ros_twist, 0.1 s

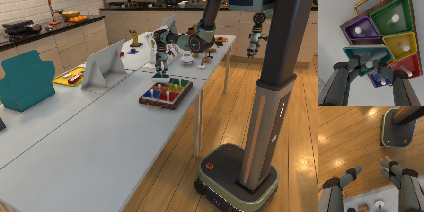R 208 -360 172, 0 0 -100, -7 100 0, 44, tips 0 -31 145, 12 30 147, -12 30 146. L 515 195 135, 4 2 -100, -100 5 -4, 8, tips 0 12 145, 12 -13 146, -12 -12 146. Base. Camera -492 1008 686, 68 -51 -53, -64 -77 -7

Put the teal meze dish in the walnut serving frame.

right_twist: {linear: {x: 0.000, y: 0.000, z: 0.000}, angular: {x: 0.00, y: 0.00, z: 0.00}}
right_gripper: {position: 0.045}
right_thumb: {thumb_x: 0.000, thumb_y: 0.000, thumb_z: 0.000}
right_index: {index_x: 0.000, index_y: 0.000, index_z: 0.000}
right_middle: {middle_x: 0.000, middle_y: 0.000, middle_z: 0.000}
left_twist: {linear: {x: 0.008, y: -0.016, z: -0.040}, angular: {x: 0.00, y: 0.00, z: 0.06}}
left_gripper: {position: 0.000}
left_thumb: {thumb_x: 0.000, thumb_y: 0.000, thumb_z: 0.000}
left_index: {index_x: 0.000, index_y: 0.000, index_z: 0.000}
left_middle: {middle_x: 0.000, middle_y: 0.000, middle_z: 0.000}
cmd_vel: {linear: {x: 0.000, y: 0.000}, angular: {z: 0.00}}
